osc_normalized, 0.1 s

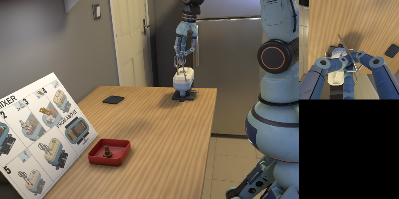R 308 -222 249, 19 1 -98, 89 -42 17, 0, tips 0 -1 142, 7 3 145, -7 3 145. Base. Camera 327 1018 550, 10 -92 -37, -99 -8 -7

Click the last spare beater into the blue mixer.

[-0.024, -0.121, 0.021, -0.047, -0.072, 0.075, 0.78, 0.000, 0.000, 0.000, 0.000, 0.000, 0.000, 0.000, 0.000, 0.000, 0.000, 0.000, 0.000]
